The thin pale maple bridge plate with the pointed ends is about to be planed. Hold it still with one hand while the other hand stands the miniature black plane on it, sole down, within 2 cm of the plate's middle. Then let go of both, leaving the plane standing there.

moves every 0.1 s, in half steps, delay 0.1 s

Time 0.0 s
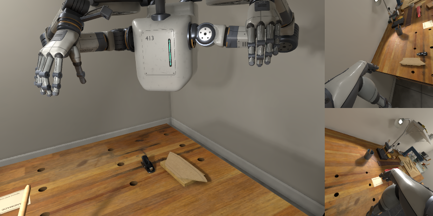C519 R438533401500600500470500404096t515488623i521606624m504606625r487607622l472604602e402510472 L556523407500600500530500595096t515512623i521394624m504394625r487393622l472396602e604516465

hold
R500504500 L500504500
R500516500e500516500 L500516500e500516500
R500532500e500532500 L500532500e500530500
R500544500e500542500 L500544500e500544500
R500550500e499548502 L500550500e499552498
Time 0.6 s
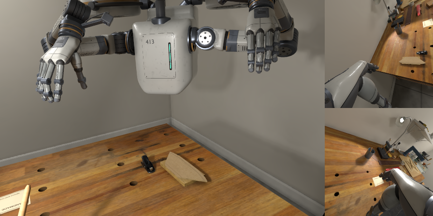C519 R438539401500600500471501404096t515488623i521606624m504606625r487607622l472604602e402516472 L556530407500600500530500595096t515512623i521394624m504394625r487393622l472396602e604522465

R500552500e499548502 L500552500e498554499
R500540500e500538500 L500540500e500540500
R500538500e500538500 L500538500e500538500
R500540500e500540500 L500538500e500540500
R500534500e500534500 L500534500e500534500
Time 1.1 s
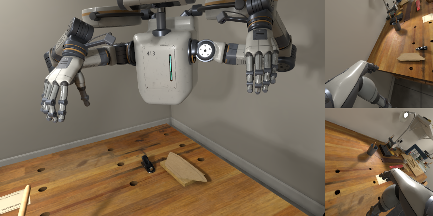C519 R438552401500600500470501404096t515488623i521606624m504606625r487607622l472604602e402528472 L556542407500600500530500595096t515512623i521394624m504394625r487393622l472396602e604535465

R500532500e500532500 L500532500e500532500
R500530500e500532500 L500532500e500532500
R500530500e500530500 L500530500e500530500
R500526500e501528498 L500526500e502524501
R500514500e502520499 L500514500e502510501
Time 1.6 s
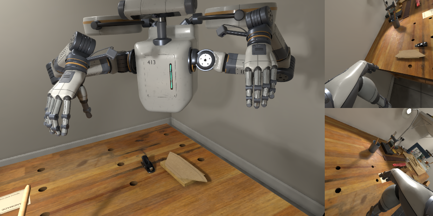C519 R438560401500600500470500404096t515488623i521606624m504606625r487607622l472604602e402537472 L556550407500600500530500595096t515512623i521394624m504394625r487393622l472396602e604543465

R500502500
L500498500
hold
hold
R512506508500494500500 L474508497500508500500t500497501i500503501m500504500r500504500l500502501
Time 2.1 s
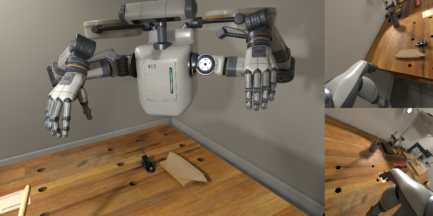C519 R438560401500600500471500404096t515488623i521606624m504606625r487607622l472604602e402537472 L556551407500600500530500595096t515512623i521394624m504394625r487393622l472396602e604543465

R525508515500490500500 L443514490500518500500t500489501i500512501m500512500r500512500l500509505
R535512523500484500500 L416518487498526499500t500488501m500512500r500512500
R542514527502480501500 L401522484498532499500t500487500i500512500m500512500r500512500e482378499
R546514528502480501500 L394528484500534500500t500489500i500510500m500512500r500512500l501511503
R546514528502480501500 L390530483499536502500t500488500i500512500m500512500r500512500l501511502
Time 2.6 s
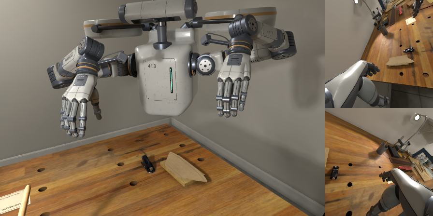C519 R448563407500600501485501401096t515488623i521606624m504606625r487607622l472604602e402539472 L534556404501600501552499586071t515496624i521410626m504410625r488410622l472407608e600517464

R548516528502480499500 L390530483498536501500t500486500i500511500m500512500r500512500l500512501
R546514528502480499500 L392530484498534501500t500488500i500511500m500512500r500512500l500509499
R546514528502480501500 L392534484499534502500t500497500i500502500m500501500r500506500
R545514525500480500500 L394536484499534504500t501484497i500510499m500505499r500505500l500505500
R549514526501478498500 L394538484499536504500t500498500i500504500m500503500
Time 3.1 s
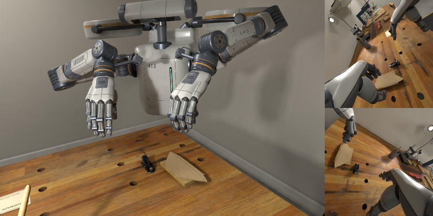C519 R461567415499600502504502400096t515488623i521606624m504606625r487607622l472604602e403541471 L505565399501600500576499565045t515482624i521423625m504422625r488424622l473422609e580502448

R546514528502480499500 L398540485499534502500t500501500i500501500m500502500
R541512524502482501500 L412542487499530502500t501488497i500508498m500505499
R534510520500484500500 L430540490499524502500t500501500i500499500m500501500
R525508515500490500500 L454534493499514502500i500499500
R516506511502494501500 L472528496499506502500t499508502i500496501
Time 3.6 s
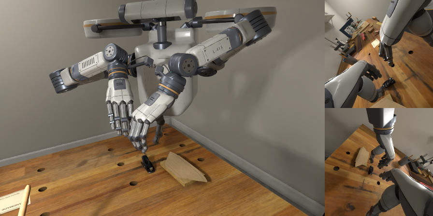C519 R471570421499600502520502402096t515488623i521606624m504606625r487607622l472604602e406543468 L484576396501600501590499544034t516476623i521428625m504427625r488426622l473424609e563507434

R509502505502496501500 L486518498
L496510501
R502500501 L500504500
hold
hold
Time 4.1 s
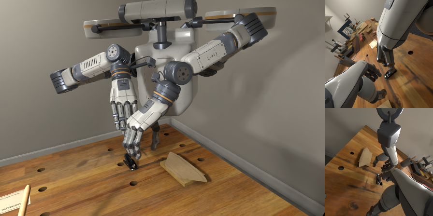C519 R472570422499600503522503402096t515488623i521606624m504606625r487607622l472604602e406543468 L483578396500600500590500544038t515480625i521427625m504427625r488426622l473424609e561508433

hold
R488498505498492499500 L493500504499500502500
R478496510498486499500 L485500508497498503500
R467494513500480500500 L478500510497496503500
R463494514502476501500 L476500512499494504500e488496499
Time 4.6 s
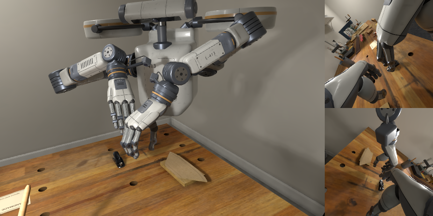C519 R468569424499600502531502405096t515488623i521606624m504606625r487607622l472604602e402543473 L480578397498600499589502545038t515480625i521427625m504427625r488426622l473424609e559506433

R465496515502478501500 L478502510499494504500e495508495
R471496513500482500500 L481504509497494503500e498512493
R479496509500486500500 L488504507e497508495
R486498506500490500500 L490504505499498502500e499506496
R491498504
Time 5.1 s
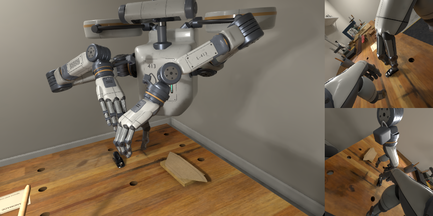C519 R461568427498600502546503411096t515488623i521606624m504606625r487607622l472604602e396544480 L475579399496600497587505549038t515480625i521427625m504427625r488426622l473424609e558508432

L500502500
hold
hold
hold
R499502496500508500500t500511501i500489501m500488500r500488500l500491504 L509500496500504500500t500511500i500488500m500489500r500489500l500489500
R500502492500518500500 L519498493500506500500t500523500i500476500m500478500r500482501l500478497
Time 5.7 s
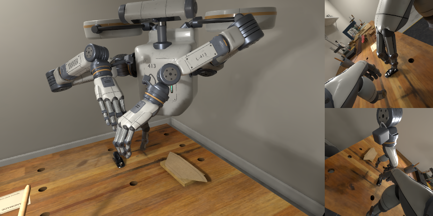C519 R460568426498600502544503410096t515490624i521603625m504604625r488604622l472603603e396544481 L476579399496600497588505548042t515481625i521425625m504425625r488424622l472422609e559509431

R502502486500526500500t500513501i500487501m500488500r500489500l500493504 L530498490501508498500t500530499i500472500m500470501r500469500l499474493
R502504484498532499500t500512500i500489500m500488500r500489500l501494503 L537498488501512498500t500523498m500477500l500483493
R503504482498536499500t500512500i500488500m500488500r500488500l501483503 L537498488501514498500i500490498l500492496
R503504482500536500500t500512500i500490500m500488500r500488500l501482502 L537498488501512498500i500496499
R501504482500536500500t500511500i500489500m500488500r500488500l500488501 L537498488501512498500
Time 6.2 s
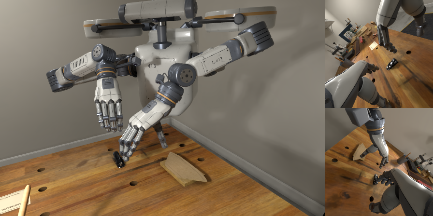C519 R461569422499600502515502401058t515510624i521583626m504584625r488584622l473581610e399543475 L485579396496600498592504539096t515512623i521397625m504394626r487393622l472397603e568515432

R501504482498536499500t500510500i500490500m500490500r500490500 L537496488501512498500e521508508
R501504482498536499500t500509499i500495499m500498499r500494500l500499500 L537496488501512496500e516500509
R501504482499534502500t500501500i500497500m500497500r500497500l500497500 L537496488501512496500e514500508
R501504482499534502500t500502500i500497500m500498500 L537498488501512498500e515502506
R502506484500536500500t501517496i500488498m500493499r500499500 L537498486501512498500e515504506
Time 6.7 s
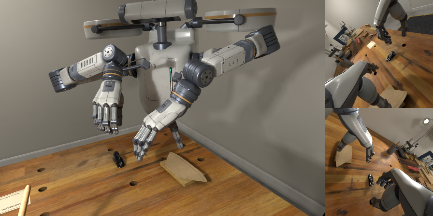C519 R461570417500600502482502402040t515519624i521574626m504575625r488575622l473576609e406542468 L495578393498600499596502528096t515512623i521394624m504394626r487393622l472396602e573516435

R502506484500534500500t500501500i500499500m500499500e523480477 L537498488501514498500e510498507
R501506482500534500500e523468479 L537498488501514498500e509498507
R501504482498536499500e524470480 L537496488501512498500
R502506484498536499500e526472481 L537496488501512498500
R502508484500534500500i500501500e528472481 L535498487501512498500
